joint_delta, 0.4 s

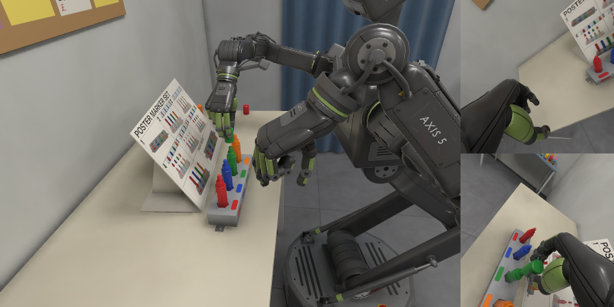R joints 104 24 -83 98 100 -63 7, 438 49 193, 0 0 -100, 35 94 0, 20, tips 15 29 124, 24 63 125, 6 65 125, -10 42 56, -22 42 51. L joints 130 88 -79 108 98 -103 18, 340 430 301, 0 0 -100, -100 9 0, 27, tips 15 -17 125, 15 -75 125, 6 -44 74, -10 -41 66, -21 -39 59. Torso joints 277. Base. Camera 399 817 599, 5 -85 -53, -100 0 -8

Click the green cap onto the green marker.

R480508492518479522508484t504534485i497481493m499483492r500501500l500500500 Lt500500500i500499500m500500500r500500500l500500500 B500500500
